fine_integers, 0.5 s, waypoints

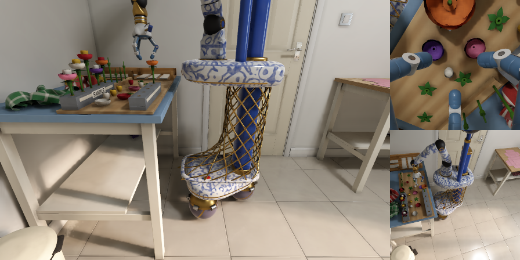R 415 99 974, -3 15 -99, 99 16 0, 61, tips 0 -39 141, 33 19 140, -33 19 140. Base. Camera 167 1120 1015, -1 -92 -39, -100 1 1
41518,9877,97439,-19544,-23068,-1425,6136,0,-3894,14052,3333,1925,13999,-3342,1935,14017,0,0,0

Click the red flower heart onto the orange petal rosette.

52960,-4074,87937,-20260,-23989,-44,6156,0,-3890,14072,3319,1927,14007,-3338,1925,14025,-8,-4,0
